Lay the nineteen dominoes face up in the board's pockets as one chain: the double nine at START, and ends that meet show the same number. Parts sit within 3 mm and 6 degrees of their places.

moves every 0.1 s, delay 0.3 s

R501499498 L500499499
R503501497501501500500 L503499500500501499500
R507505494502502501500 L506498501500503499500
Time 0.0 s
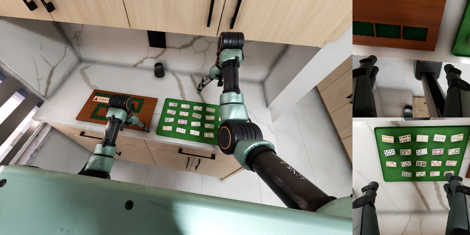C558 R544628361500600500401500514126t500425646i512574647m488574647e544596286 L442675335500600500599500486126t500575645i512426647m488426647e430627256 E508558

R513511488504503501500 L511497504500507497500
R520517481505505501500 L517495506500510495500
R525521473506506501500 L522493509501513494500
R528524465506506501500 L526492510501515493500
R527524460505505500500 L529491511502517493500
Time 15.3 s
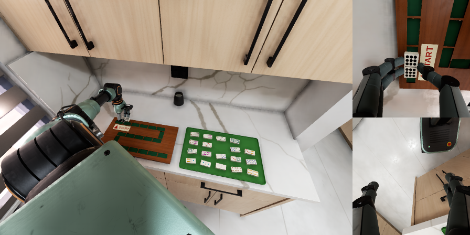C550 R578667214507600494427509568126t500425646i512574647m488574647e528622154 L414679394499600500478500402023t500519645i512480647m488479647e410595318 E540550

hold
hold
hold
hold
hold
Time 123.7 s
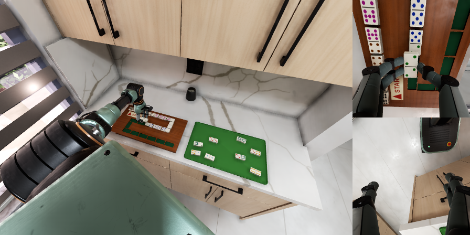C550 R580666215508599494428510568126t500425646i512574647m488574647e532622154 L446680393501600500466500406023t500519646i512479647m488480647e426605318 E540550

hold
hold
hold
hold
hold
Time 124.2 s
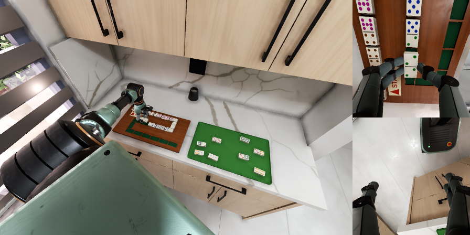C550 R579667214507600494427510568126t500425646i512574647m488574647e530622154 L445680393500600500466500406023t500519646i512479647m488480647e423605318 E540550

hold
hold
L501499498
L500505498500501500500
L500510498500502500500
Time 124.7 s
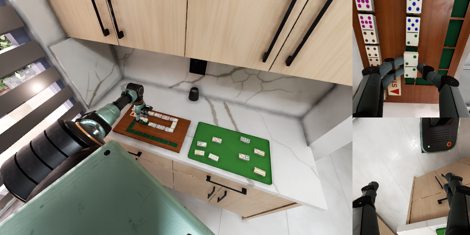C550 R579666215508599494427510568126t500425646i512574647m488574647e530623154 L445680393500600500466500406023t500519646i512479647m488480647e425605318 E540550

L501511498
L501510498
L501505498
hold
hold
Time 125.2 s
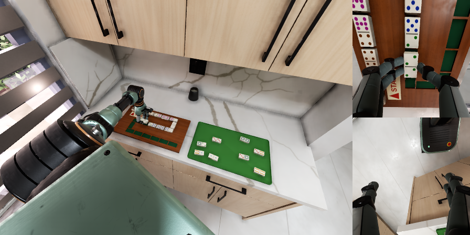C550 R579666215508599494427510568126t500425646i512574647m488574647e530623154 L445684393500600500464500407023t500519646i512479647m488480647e427606318 E540550

hold
hold
Li500507498
L499499499
hold
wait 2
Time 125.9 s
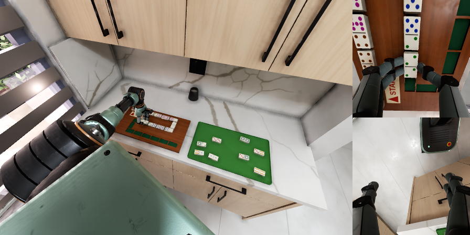C550 R579666215508600494427510568126t500425646i512574647m488574647e530623154 L445686393500600500464500407023t500519646i512479647m488480647e428607318 E540550

L500499498
L500501499
L501502499
L501502498
hold
hold
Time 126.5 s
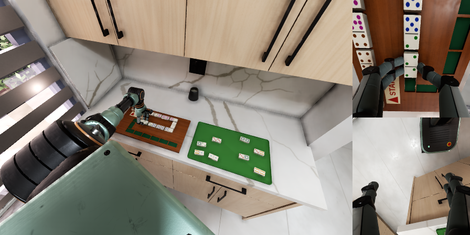C550 R579666215508599494427510568126t500425646i512574647m488574647e530623154 L445687393500600500464500407023t500519646i512479647m488480647e428607318 E540550

Lt500494498i500505498m500506498
L500498498t500498500i500502500m500502500
Lt500501500i500499500m500499500
L499497499t500502500i500498500m500498500
L500491499t500503500i500496500m500497500
L501484498t500504500i500495500m500496500
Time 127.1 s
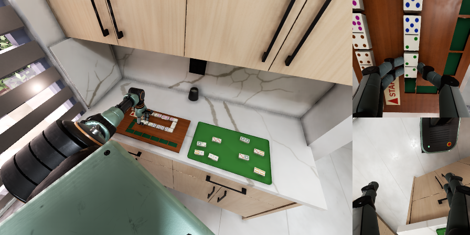C550 R579666215508600494427510568126t500425646i512574647m488574647e530623154 L445687393500600500464500407023t500519646i512479647m488480647e428607318 E540550

L504484496t500510500i500492500m500492500
L509487494i500495500m500494500
L517492492t500506500
L525494488500499500500
L534497484500498500500
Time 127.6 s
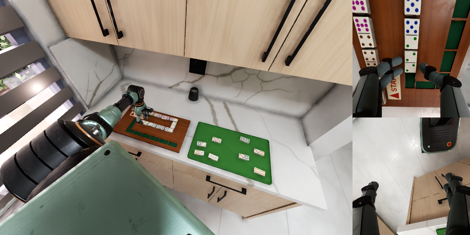C550 R579666215508599494427510568126t500425646i512574647m488574647e530623154 L446682392500600500464500407034t500525646i512473647m488475647e425606318 E540550

L542497481500498500500
L546498479500498500500
L548498478500498500500
L548499478500498500500
L548499478500498500500
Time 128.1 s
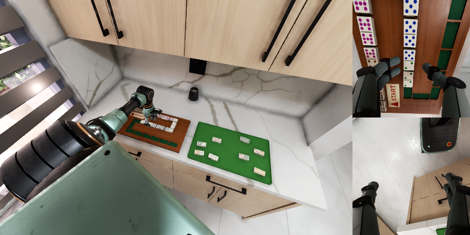C550 R579666215508599494427510568126t500425646i512574647m488574647e530623154 L461680386500600500466500406043t500531646i512470647m488471647e428611314 E540550

L548499479500498500500
L548499478500497500500
L548499478
L548498478500498499500
L548499478500498500500
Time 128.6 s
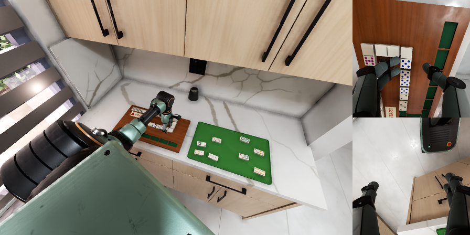C550 R579666215508599494427510568126t500425646i512574647m488574647e530623155 L488680375500600500470500405043t500531646i512470647m488471647e445620308 E540550

L548499479500498500500
L548501478500498500500
L546504479500498500500
L542506481500498500500
L534507484
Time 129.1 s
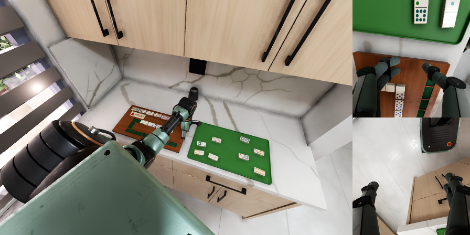C550 R579666215508600494427510568126t500425646i512574647m488574647e529622155 L515680363500600500474500403043t500531646i512470647m488471647e466625300 E540550

L523507489501499499500
L514507493
L506504496500499500500
L501500499
hold
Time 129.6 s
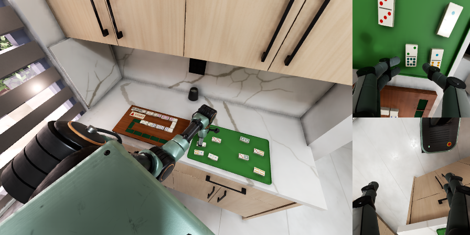C550 R579666215508600494427510568126t500425646i512574647m488574647e529622155 L535683354500600500477500403043t500531646i512470647m488471647e483623294 E540550

hold
hold
hold
L498500499
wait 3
L499507501t500494500i500505500m500506500
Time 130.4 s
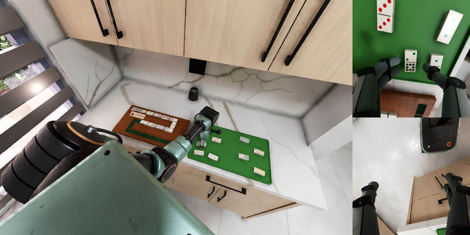C550 R579666215508600494427510568126t500425646i512574647m488574647e529622154 L537685353500600500478500402043t500531646i512470647m488471647e484623294 E540550

L500514502
L500512501t500493500i500505500m500506500
L499507500500500499500t500493500i500505500m500506500
L499503499t500493500i500505500m500506500
Lt500493500i500505500m500506500
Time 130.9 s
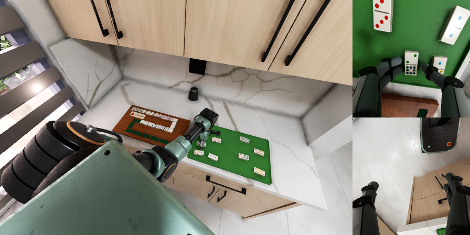C550 R579666215508600494427510568126t500425646i512574647m488574647e529622155 L537689354499600500478500402034t500526646i512474647m488475647e485622294 E540550

Lt500498499i500505500m500502499
L499498499t500497499i500501500m500503499
L499492500t500494498i500503499m500506498
L499484500t500490497i500505498m500507498
L495480501t500489497i500506498m500508498
